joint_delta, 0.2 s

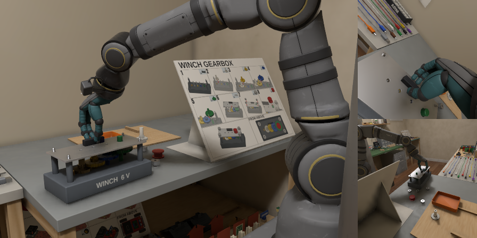R joints -39 7 -14 103 -20 37 35, 496 182 103, 0 -1 -100, 100 6 0, 17, tips 13 25 104, 20 56 105, 5 55 105. Torso joints 387. Base. Camera -160 508 290, 73 -65 -20, -67 -75 -1

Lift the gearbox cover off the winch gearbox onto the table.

R500501499505498494503493t500507498i500497499m500497499
